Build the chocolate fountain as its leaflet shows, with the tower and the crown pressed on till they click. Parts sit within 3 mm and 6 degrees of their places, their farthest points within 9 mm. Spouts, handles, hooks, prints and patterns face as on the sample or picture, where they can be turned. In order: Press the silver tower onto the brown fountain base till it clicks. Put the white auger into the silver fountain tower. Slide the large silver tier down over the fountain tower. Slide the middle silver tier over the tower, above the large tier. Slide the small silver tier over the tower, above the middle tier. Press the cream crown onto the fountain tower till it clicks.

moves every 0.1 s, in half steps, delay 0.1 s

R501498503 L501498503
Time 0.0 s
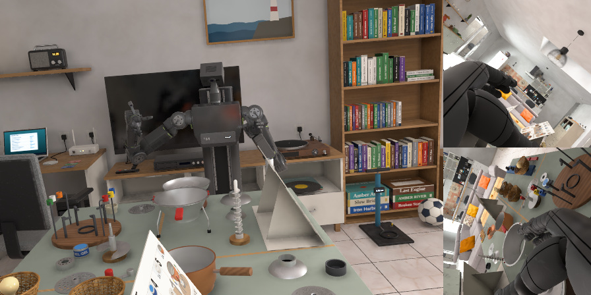C512 R407564711582492444452542423081t513490603i518589604m503590605r489590602l476588586e371617800 L526572696441489420421526555081t513510603i518411604m503411605r489410602l476412586e565643777

R501496503 L501496503
R501488503e500488500 L501488503e500490500
R501476503e500476500 L501476503e500478500
R503462503e500464500 L503464503e499464502
R503450503e499452497 L503452503e501454498
R503438503e495442496 L503440503e499446491
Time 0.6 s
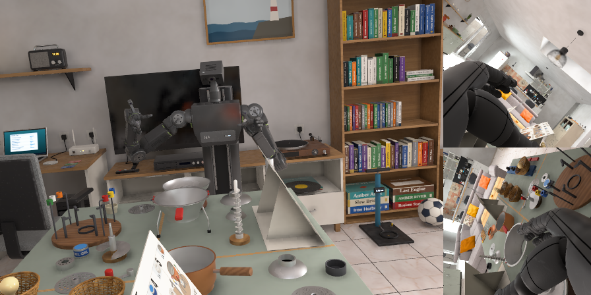C512 R407560711582492444452543423081t513490603i518589604m503590605r489590602l476588586e371612800 L526568696441489420421526555081t513510603i518411604m503411605r489410602l476412586e565638777

R502436501e495438496 L502436501e499442489
R502436501e497438497 L502436501e499442491
R501440503e499442497 L501440503e499444497
R501442503e500444500 L501442503e500444500
R503442503e500444500 L501442503e500444500
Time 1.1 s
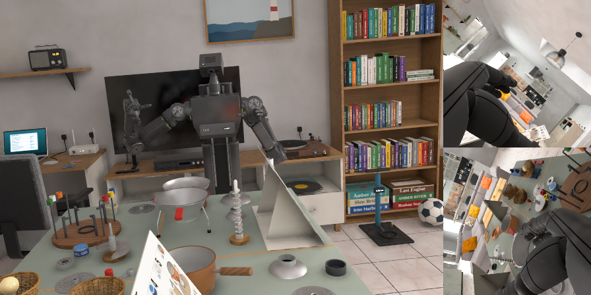C512 R407547711582492444452543423081t513490603i518589604m503590605r489590602l476588586e371599799 L526556696441489420421526555081t513510603i518411604m503411605r489410602l476412586e565626776

R503446503e502446501 L501446503e501444503
R503444503e500446500 L501446503e499444502
R501442503e500444500 L503444503e500444500
R501444503e500444500 L503444503e500446500
R501444503e500444500 L503444503e500446500
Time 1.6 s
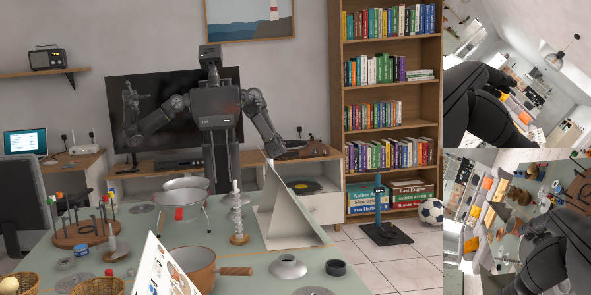C512 R407536711582492444452543423081t513490603i518589604m503590605r489590602l476588586e371588799 L526545696441489420421526555081t513510603i518411604m503411605r489410602l476412586e565615776

R501444503e500446500 L501444503e500446500
R501442503e501444498 L502444501e500444500
R503444503e500446500 L502444501e499444502
R503444503e500444500 L501444503e499444502
R503444503e500446500 L503444503e499444502
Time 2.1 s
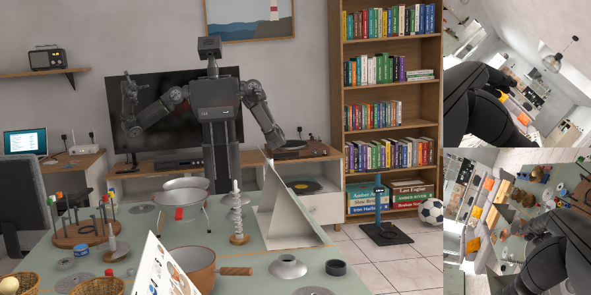C512 R407525711582492444452543423081t513490603i518589604m503590605r489590602l476588586e371577799 L526533696441489420421526555081t513510603i518411604m503411605r489410602l476412586e565603776

R501444503e500444500 L503444503e499444502
R501442503e500444500 L503444503e500444500
R502446501e500446500 L501446503e499446502
R504454501e504452501 L501454503e501450509
R503466503e505464504 L501466503e501460511
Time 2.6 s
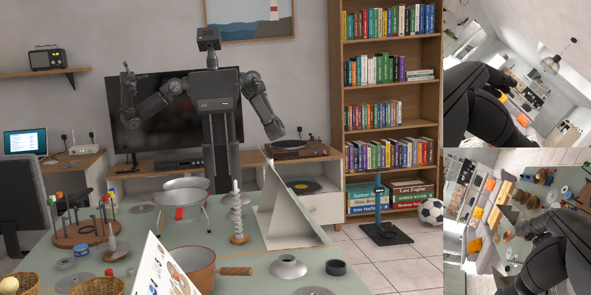C512 R407514711582492444452543423081t513490603i518589604m503590605r489590602l476588586e371566800 L526522696441489420421526555081t513510603i518411604m503411605r489410602l476412586e565592776

R503478503e504480501
Re502490501
hold
L502496501
R501498503
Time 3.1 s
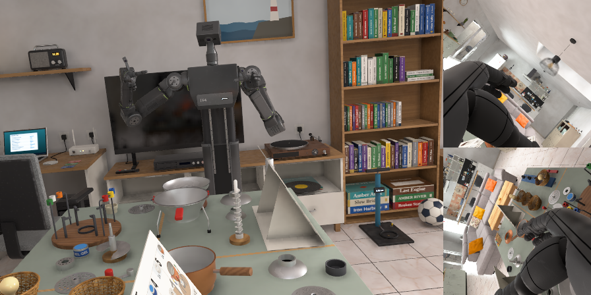C512 R407510711582492444452543423081t513490603i518589604m503590605r489590602l476588586e372563800 L526519696441489420421526555081t513510603i518411604m503411605r489410602l476412586e565589778

hold
hold
hold
R508494502499498496500 L503498503
R516488503499492485500e499500496
R526478504499486470500e502502494
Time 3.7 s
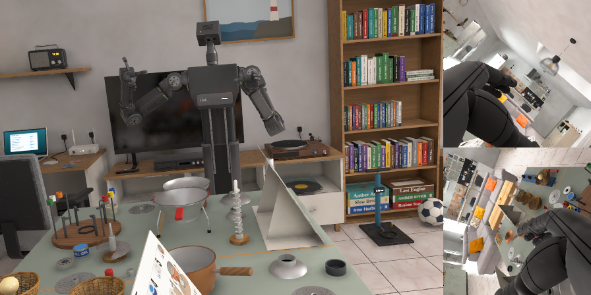C512 R408510711583490445454544423081t513490603i518589604m503590605r489590602l476588586e372563800 L526519696441489420421526555081t513510603i518411604m503411605r489410602l476412586e565589778

R535468507500478454500e502502494
R541456509502470435500e505504491
R542444512504462415500e506508489
R536432514508456397500e509510486
R521422513515452381500e509510484
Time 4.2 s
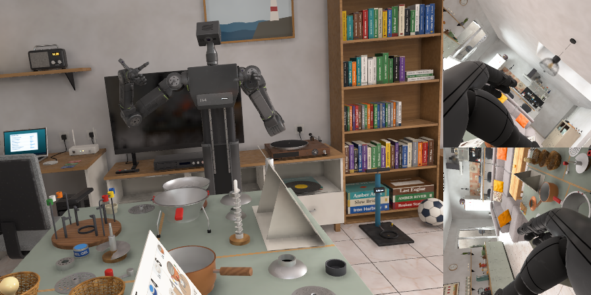C512 R415500713579452462496558418081t513490603i518589604m503590605r489590602l476588586e372564798 L526519696441489420421526555081t513510603i518411604m503411605r489410602l476412586e565589778

R499416508523446364500e510510482
R473418498534440349500e512512481
R445428480543434335500e514512477
R419450459553430324500e516512476
R400486432564426315500e517514474
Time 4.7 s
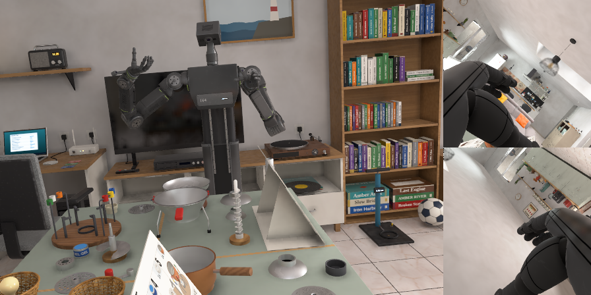C512 R407483711512408463580531448081t513490603i518589604m503590605r489590602l476588586e375566794 L526519696441489420421526555081t513510603i518411604m503411605r489410602l476412586e565589777

R394528405575424308500
R403580383584424304500
R429628370594426301500e520512471
R467674369602430302500e519510473
R511710382611434307500e519510473
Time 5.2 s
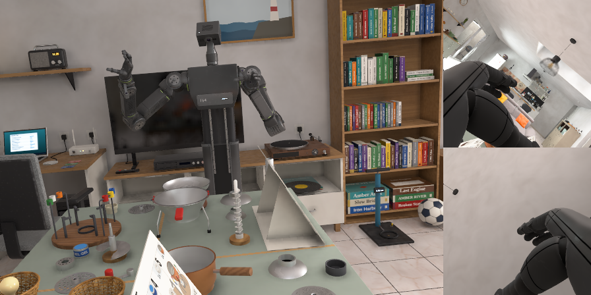C512 R387501686456482412567429480081t513490603i518589604m503590605r489590602l476588586e378569788 L526519696441489420421526555081t513510603i518411604m503411605r489410602l476412586e565589778

R555732407617442319500
R587740438623450336500
R602736472625456360500
R600722503621460386500e507500483
R586700528611460410500
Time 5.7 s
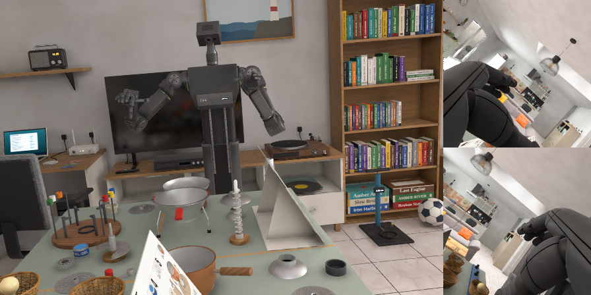C512 R403552674523573436493436424081t513490603i518589604m503590605r489590602l476588586e381570784 L526519696441489420421525555081t513510603i518411604m503411605r489410602l476412586e565589778

R564676542597462428500
R542650547579462444500e499496496
R520626549562466453500e497496497
R504602546545472460500e496494501
R493582540533478464500e496496501
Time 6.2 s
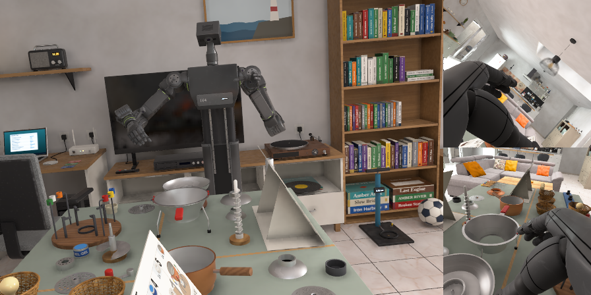C512 R413583684566575491499489401081t513490603i518589604m503590605r489590602l476588586e381570784 L526519696441489420421526555081t513510603i518411604m503411605r489410602l476412586e565589777

R487562534523484469500e497496501
R485546527514488475500e498498499
R487532521510492482500e498498499
R491520514506496487500e498498499
hold
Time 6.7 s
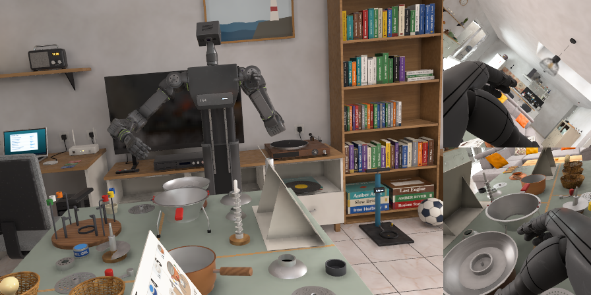C512 R411593689578563505507500400081t513490603i518589604m503590605r489590602l476588586e381569784 L526519696441489420421526555081t513510603i518411604m503411605r489410602l476412586e565589777

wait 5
R503496503
hold
hold
hold
hold
Li499500500m500507500r500502500
Li497500500m500525495r500521501l501508504
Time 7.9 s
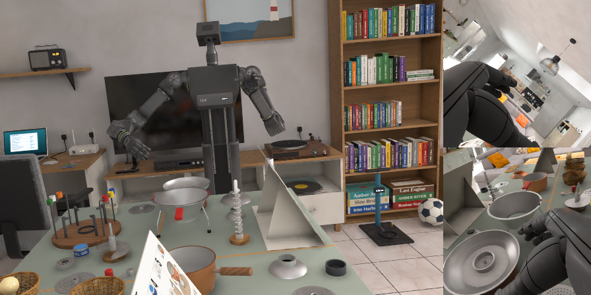C512 R411593690579562506507500400081t513490603i518589604m503590605r489590602l476588586e380569785 L526519696441489420421526555081t513510603i518411604m503411605r489410602l476412586e565589777

Li496500500m501545478r501546487l503534504
Li496500500m502544461r502551465l506553486
Lm501527463r502534454l505544465
Lm500509479r501512467l503522463
Lm501501493l500504477
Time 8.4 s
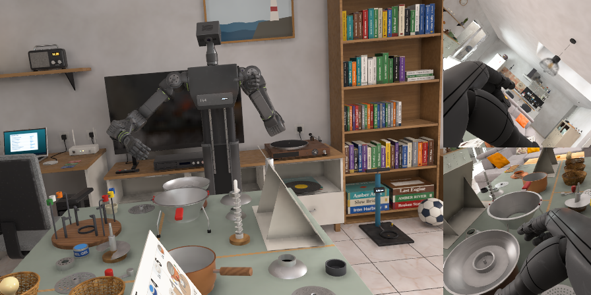C512 R411593690579562506507500400081t513490603i518589604m503590605r489590602l476588586e380569785 L526519696441489420421526555060t513510603i513412604m505463567r491466564l482467566e565589777

Lm500500498r500500496l500500493
L503504503t500497501i500503501l500499496
L510520501507500498500t500492501i500509501
L519542500514500494500t500489501i500512501
L530572499523500488500t500488501i500509500
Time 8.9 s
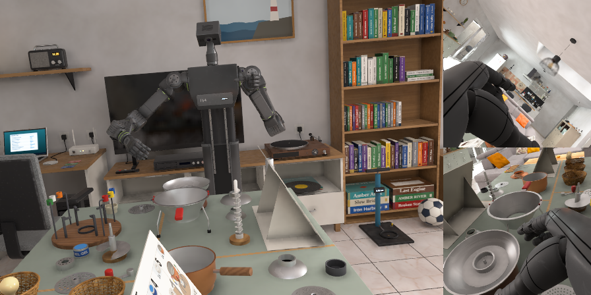C512 R411593690579562506507500400081t513490603i518589604m503590605r489590602l476588586e380569785 L526521696441491420421525556052t513505605i513419606m505463563r491466556l482467551e567589779

L539596498530500485500t500488502i500508501m500500498r500500499l501500499e560494555
L546612496535500484500t500499500i500495499m500500499e569488560
L546622494539500483500t500499499i500500499e569482558
L548626495542500482500t500489499i500512499r500500499e565480553
R501498503 L548626495542500482500t501468495i502533495m500500497r500500498l500500498e559478546
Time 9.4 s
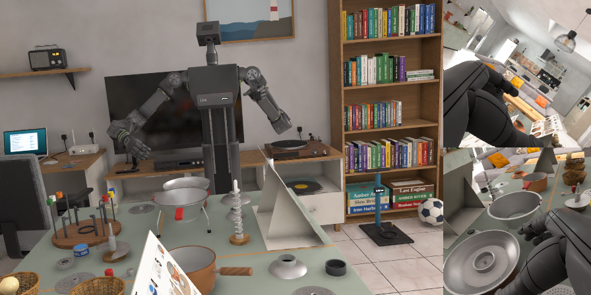C512 R411593690579562506507500400081t513490603i518589604m503590605r489590602l476588586e380569785 L534542694441515421423520561039t513496605i513425606m505463562r492466555l482467550e579588791

L548626495540500479500t500502500i500498500m500500501r500500501l500500501e553476538
L546626494540500479500r500500501l500500501e549474531
L546626494540500481500m500500502e543472522
L547626492542500482500i500493499
L547628492542500482500
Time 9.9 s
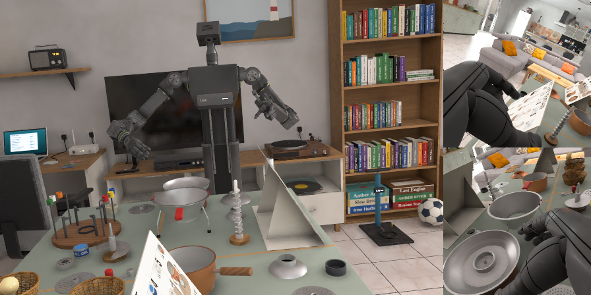C512 R411593690579562506507500400081t513490603i518589604m503590605r489590602l476588586e380569785 L543569693445544429426512566037t513494605i513426606m505463562r492467555l482467550e589583798

L547626492542500482500
L546622494540500481500
L542614493537500483500e515484486
L535596495530500485500
L528572497523500488500
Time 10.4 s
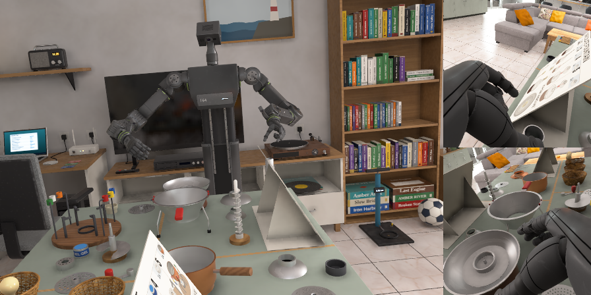C512 R411593690579562506507500400081t513490603i518589604m503590605r489590602l476588586e380569785 L552595691452568445427503568039t513496605i513426605m505463562r492466555l482467550e593579797

L517542499515500492500
hold
hold
L501500503
hold
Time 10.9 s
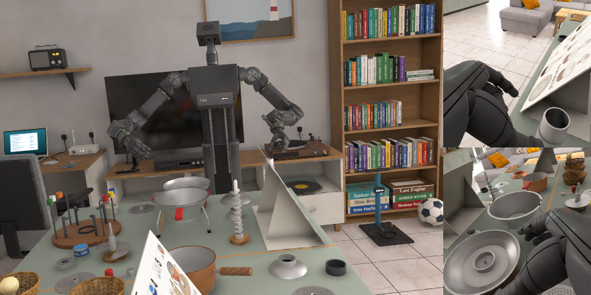C512 R411593690579562506507500400081t513490603i518589604m503590605r489590602l476588586e380569785 L555603691455575451427500568039t513496605i513426605m505463562r492466555l482467550e593579796

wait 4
L501496504
hold
hold
hold
L498502499
L489516490
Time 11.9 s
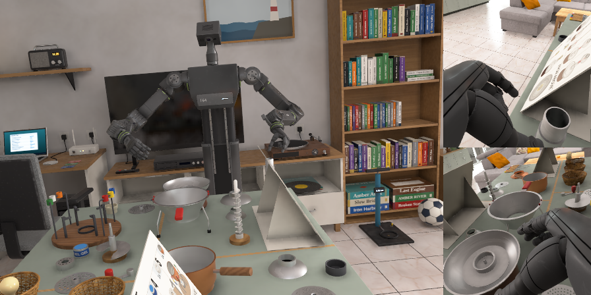C512 R411593690579562506507500400081t513490603i518589604m503590605r489590602l476588586e380569785 L555603691455575451427500568039t513496605i513426605m505463562r492467555l482467550e593579796

L477532480
L466548470
L459558464
L463552465
L469542473
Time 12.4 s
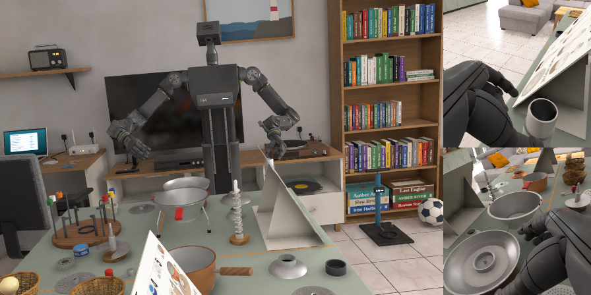C512 R411593690579562506507500400081t513490603i518589604m503590605r489590602l476588586e380569785 L549612685455574451427500568039t513496605i513426605m505463562r492466555l482467550e584584791

L480528483
L490516492t500499500i500503500
L497508497t500497500i500506500
hold
L500500500t500497500i500505500
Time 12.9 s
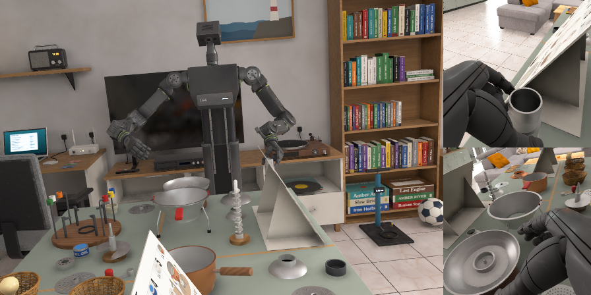C512 R411593690579562506507500400081t513490603i518589604m503590605r489590602l476588586e380569785 L546616683455575451427500568035t513494605i513431605m505463562r492466555l482467550e581586789

Lt500497500i500505500
Li500505500
Lt500497500i500505500
Lt500497500i500505500
Lt500496500i500505500
Lt500496500i499500500
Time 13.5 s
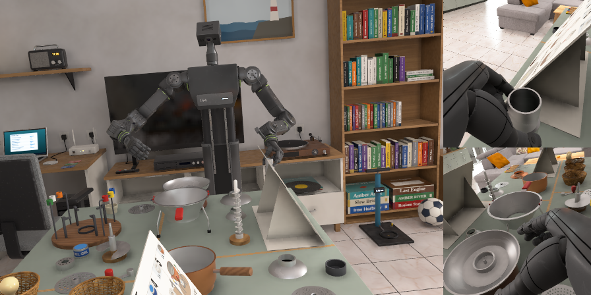C512 R411593690579562506507500400081t513490603i518589604m503590605r489590602l476588586e380569785 L546616682455575451427500568026t513489605i513438605m505463562r492466555l482467550e581586789

Lt500496500i500499500
Lt500495500
Lt500495500
Lt500495500
Lt500495500
Lt500496499i500504499
Lt500490498i501511498m500500498r500500499l500500499
Lt501484495i502517496m500500497r500500497l500500498
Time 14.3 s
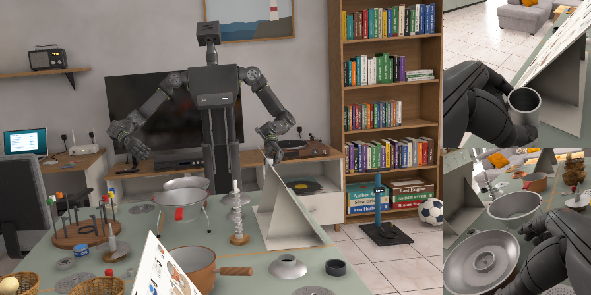C512 R411593690579562506507500400081t513490603i518589604m503590605r489590602l476588586e380569785 L546616683455575451427500568019t513482605i513438605m505463562r492466555l482467550e581586789

Lt501482495i502518496l501500498
Lt501481495m500500497l501500498
Lr500500498l501500498
Lm500500497r500500498
Lr500500498l500500498
hold
L502494501m500500498r500500498l500500498
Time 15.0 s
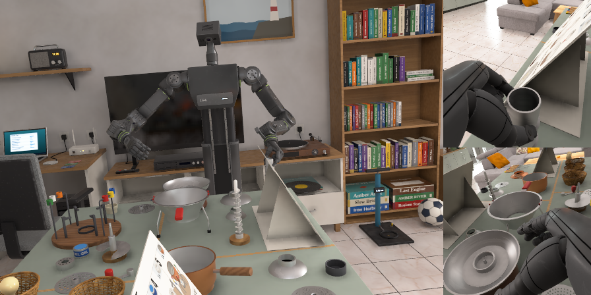C512 R411593690579562506507500400081t513490603i518589604m503590605r489590602l476588586e380569785 L546616683455575451427500568018t513481604i513439605m505463556r492467551l482467546e581586789

L501486503
L499472502e511490491
L496456501500502500500t503482495m500499498r500499498l500499499
L485442499500504500500
L471430499500508500500
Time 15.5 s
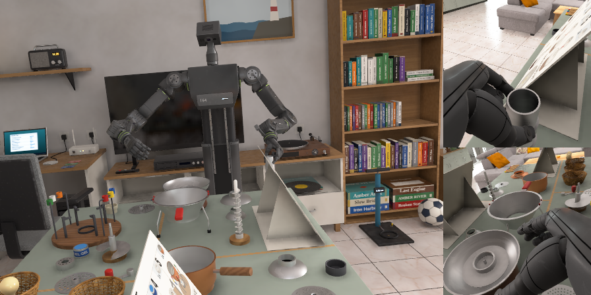C512 R411593690579562506507500400081t513490603i518589604m503590605r489590602l476588586e380569785 L545610682454575452427500569018t511481604i513438605m505462553r492466548l482466544e582585788

L453424495498512499500
L435424494500516500500
L413432489500522500500i502518495r500499499l500499499
L395438487499526502500e463494438
L381446485499530502500e454494435
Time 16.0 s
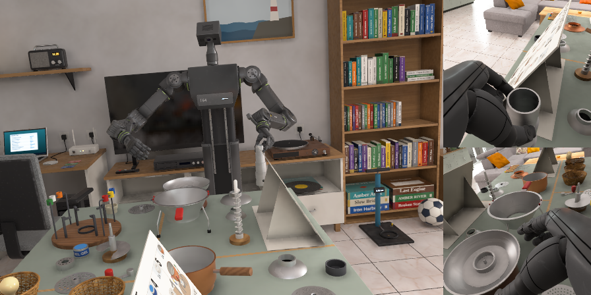C512 R411593690579562506507500400081t513490603i518589604m503590605r489590602l476588586e380569785 L531597680449575457436500577018t512481604i513438605m505462553r492465547l482465543e579583779

L375450485499530502500e446492432
L371452483500532500500r499499500e441488430
L371454483498530499500e434486430
L371456483498530499500e432482432
L373458482499530502500
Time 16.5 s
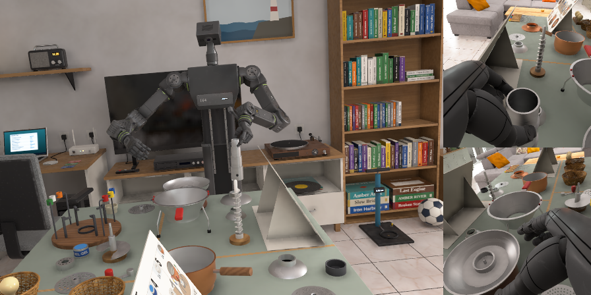C512 R411593690579562506507500400081t513490603i518589604m503590605r489590602l476588586e380569785 L505588676442575469453500588018t512481604i512438605m505462553r491464547l482465543e567581765

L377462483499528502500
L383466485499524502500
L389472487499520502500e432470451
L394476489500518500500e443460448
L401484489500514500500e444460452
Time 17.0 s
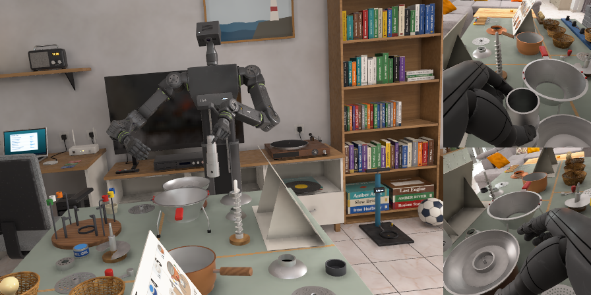C512 R411593690579562506507500400081t513490603i518589604m503590605r489590602l476588586e380569785 L480582673437575479469500595018t512481604i512438605m505462553r491464547l482465543e553576754

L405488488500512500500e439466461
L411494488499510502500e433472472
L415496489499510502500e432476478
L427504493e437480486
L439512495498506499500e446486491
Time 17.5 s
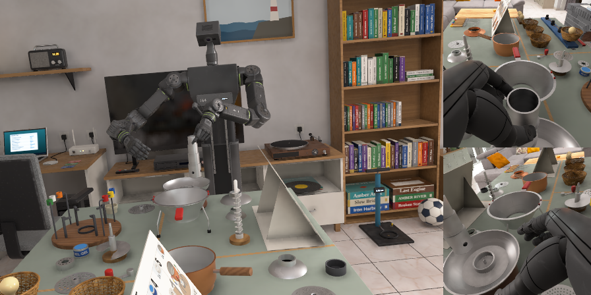C512 R411593690579562506507500400081t513490603i518589604m503590605r489590602l476588586e380569785 L461581670435575485477500597018t512481604i512438605m505462553r491464547l482465543e540570748

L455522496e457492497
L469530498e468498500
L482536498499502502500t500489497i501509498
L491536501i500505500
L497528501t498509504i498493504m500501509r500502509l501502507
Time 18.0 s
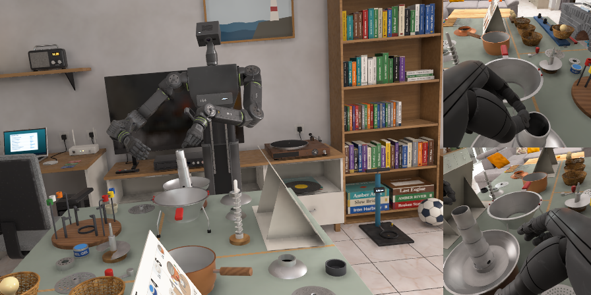C512 R411593690579562506507500400081t513490603i518589604m503590605r489590602l476588586e380569785 L454587670435574486479500598000t514464600i514455602m505462553r491464547l482465543e534570748

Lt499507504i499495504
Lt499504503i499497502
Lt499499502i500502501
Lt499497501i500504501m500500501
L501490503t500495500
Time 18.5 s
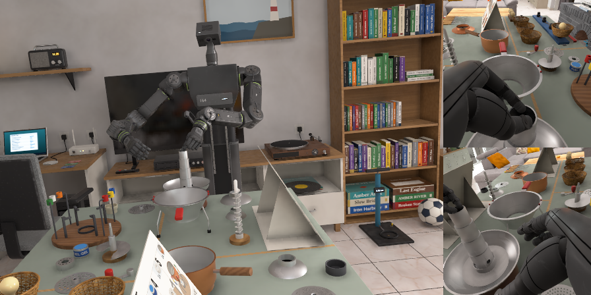C512 R411593690579562506507500400081t513490603i518589604m503590605r489590602l476588586e380569785 L453589670435574486479500598000t512469605i513452606m505463562r491466556l482467550e534571749

L501482503t500497500i500504500
L505480504t500507500i499494499
L509486505t500514500i499486500
L515494505t500519499i499481499
L517498506t500519500i500480500
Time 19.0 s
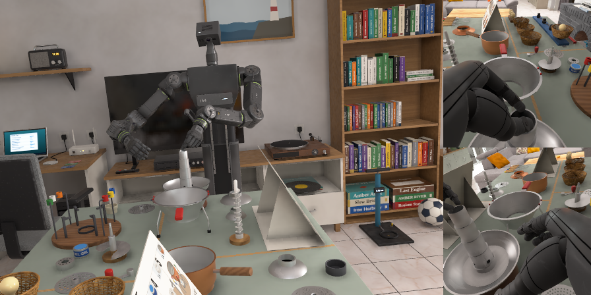C512 R411593690579562506507500400081t513490603i518589604m503590605r489590602l476588586e380569785 L454587670435574486479500598012t513478605i513443606m505464562r491466556l482467550e534570749

L519498506t500518500i500483500
L519498506i500489500
L519498506
L519500506
L519500506
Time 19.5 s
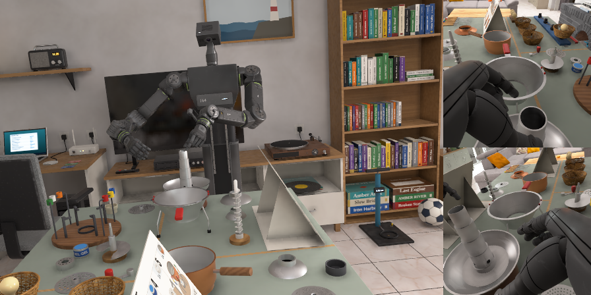C512 R411593690579562506507500400081t513490603i518589604m503590605r489590602l476588586e380569785 L458587671435574486479500598038t513495605i513426606m505464562r491466556l482467550e537572749

L517500506
hold
L507498504
hold
L503498503
hold
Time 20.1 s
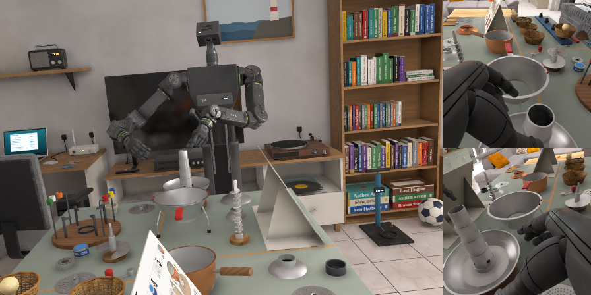C512 R411593690579562506507500400081t513490603i518589604m503590605r489590602l476588586e380569785 L460587671435574486479500598039t513496605i513426606m505464562r491466556l482467550e539572750

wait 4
L503498503
hold
hold
hold
L496510501
L488522498
L482534498
L478538497
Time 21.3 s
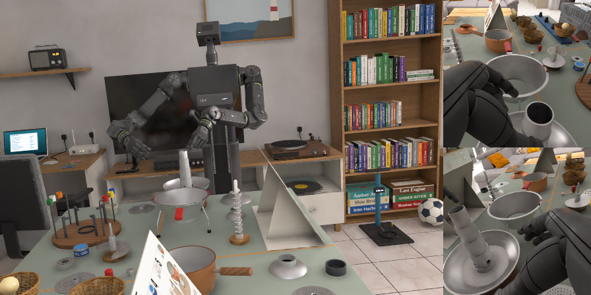C512 R411593690579562506507500400081t513490603i518589604m503590605r489590602l476588586e380569785 L458590671435574486479500598039t513496605i513426606m505464562r491466556l482467550e538573750

L479534500
L482528498
L489518501
L494510500t500498500i500501500
L497506501t500496500i500503500
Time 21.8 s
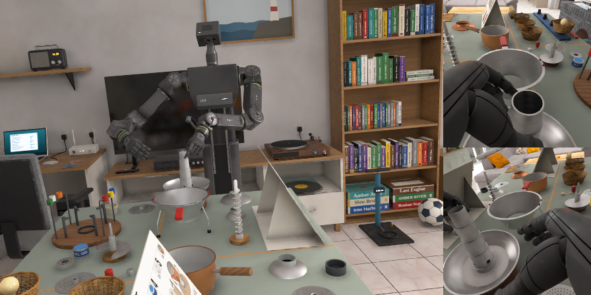C512 R411593690579562506507500400081t513490603i518589604m503590605r489590602l476588586e380569785 L454596670435574486479500598038t513496605i513426606m505464562r491466556l482467550e534573751

L497502501
Lt500497500i500503500
Lt500497500i500503500
Lt500497500i500503500
Lt500497500i500503500
Lt500496500i500504500
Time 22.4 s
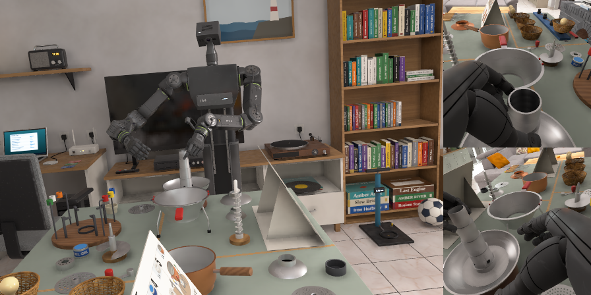C512 R411593690579562506507500400081t513490603i518589604m503590605r489590602l476588586e380569785 L454596670435574486479500598030t513490605i513431606m505464562r491466556l482467550e533573751

Li500505500
Lt500496500i500505500
Lt500496500i500506500
Lt500496500i500506500
Lt500496500i500507500
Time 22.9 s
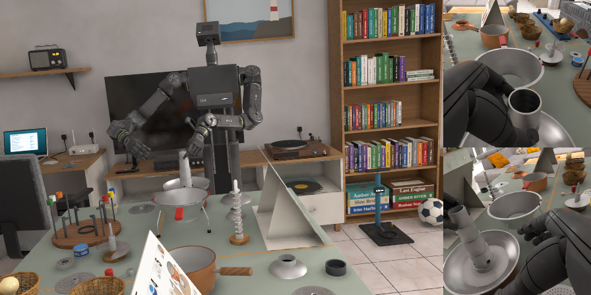C512 R411593690579562506507500400081t513490603i518589604m503590605r489590602l476588586e380569785 L454596670435574486479500598021t513485605i513438606m505464562r491466556l482467550e533573751

Lt500498500i500501500
Lt500493499i501508498r500500499
L503502503t501486497i502515496m500500498r500500497l500500498
L503508503t501481495i502520494m500500497
L503514503
L503518503t501481495i502520494m500500497r500500498l501500498
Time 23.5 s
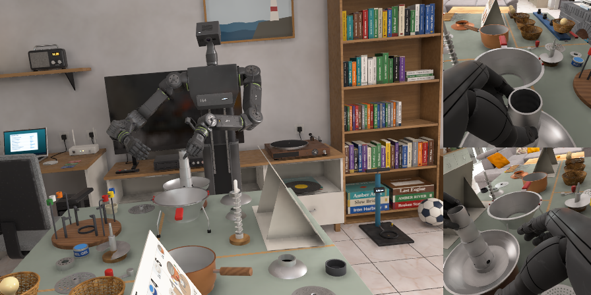C512 R411593690579562506507500400081t513490603i518589604m503590605r489590602l476588586e380569785 L454597670434574485479500598018t513483604i513440605m505464560r491466553l482467548e533573751

L501524503m500500497r500500498
L502528501r500500498l501500498
L502528501t499482495m500500497r500500498l500500498
L502528501
Lm500500498r500500498l500500498
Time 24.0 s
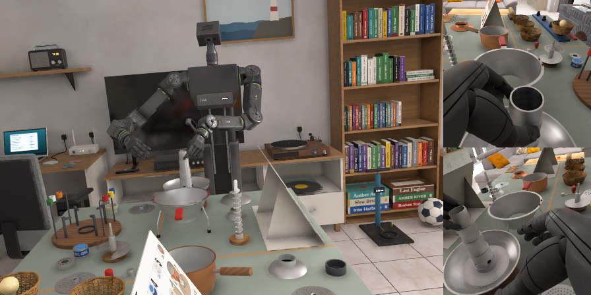C512 R411592690579562506507500400081t513490603i518589604m503590605r489590602l476588586e380569785 L454598670434573484479502598018t516483604i513441605m505463555r491467550l482467545e533574752

Lm500500498r500499498l500499498
L501526503
hold
Lm500499499r500499499l500499499
L501532503
L501536503
hold
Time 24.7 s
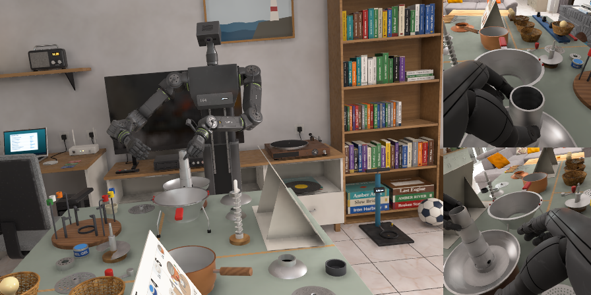C512 R411593690579562506507500400081t513490603i518589604m503590605r489590602l476588586e381569784 L454598670434573484479502598019t516483604i514441605m505463553r492465548l482465543e533574752

Lt498481496r500499499
L499534504
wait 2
L499524504t498482496i501518496
L499512504e502496494
L499502502t498483496i501517496
L499494502
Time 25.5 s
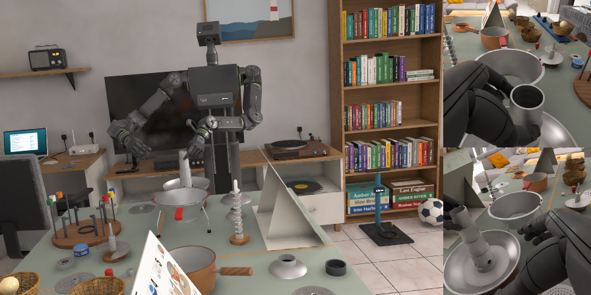C512 R411593690579562506507500400081t513490603i518589604m503590605r489590602l476588586e380569784 L454598670434573484479502598019t517482604i514440605m505463553r492464547l482465543e533574751

L499490502t498484497
L501488504
L501488504
hold
hold
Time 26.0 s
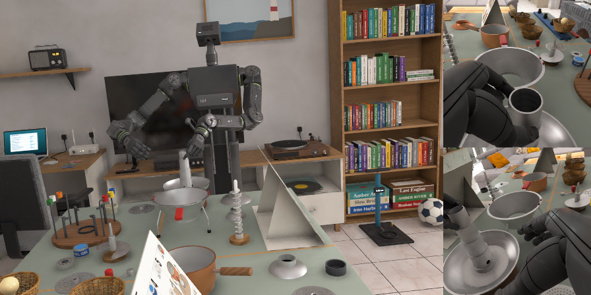C512 R411593690579562506507500400081t513490603i518589604m503590605r489590602l476588586e380569785 L454597670435574486479500598019t514483605i513440605m505463553r492464547l482465543e533573751

Lt502484496i501517496
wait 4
L504494506
L504492506t504484496
hold
hold
hold
R522488516 L503494503t502492498i502509498
R541478528500498500500 L503496503t499500500i500501500
